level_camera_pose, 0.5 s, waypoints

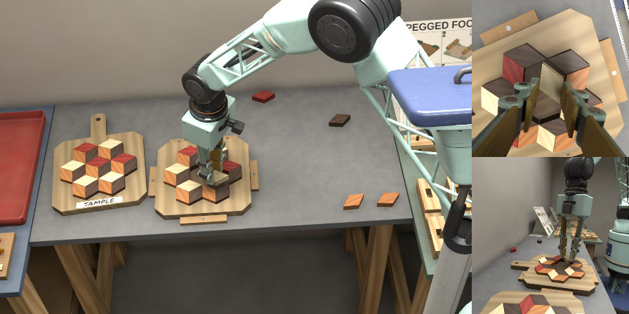R -152 1408 1168, -6 100 5, -48 1 -88, 33. Base. Camera 2285, -5 76 65, 100 6 0
R462852542494600505452501412033 B500500500

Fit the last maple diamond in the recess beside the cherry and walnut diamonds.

R461852542493600504453500412024
